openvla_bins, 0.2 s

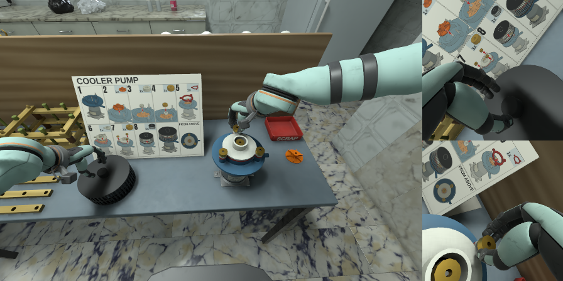R 79 -40 525, -1 65 76, -46 -68 58, 16, tips 12 25 104, 20 53 105, 5 55 106. L -347 82 519, -1 65 76, -13 75 -65, 36, tips 13 -15 104, 20 -63 105, 5 -63 105. Base. Head -2 41. Camera 551, 1 -65 -76

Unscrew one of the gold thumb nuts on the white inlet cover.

128 128 128 127 141 143 7 129 118 132 128 132 130 129 134 130 128 128 128 128 128 128 114 128 128 128 128 128 128 128 128 128 128 128 128 128 128
